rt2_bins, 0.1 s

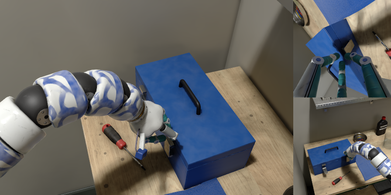R 670 254 166, 54 4 -84, -48 83 -27, 15, tips 0 -16 147, 13 8 147, -13 8 147. Camera 475 -207 841, 20 65 -73, 96 -29 0

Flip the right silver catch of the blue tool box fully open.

0 129 127 122 128 128 128 229 128 128 128 128 128 128 128 128 128
